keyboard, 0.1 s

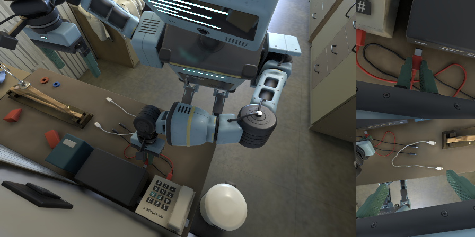R -289 319 359, 0 100 0, -95 0 30, 110. L -128 629 188, -13 94 -33, -93 0 38, 15. Base. Camera 669, -1 86 51, 100 1 0

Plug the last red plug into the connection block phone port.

L> a1 f1 s3 x15
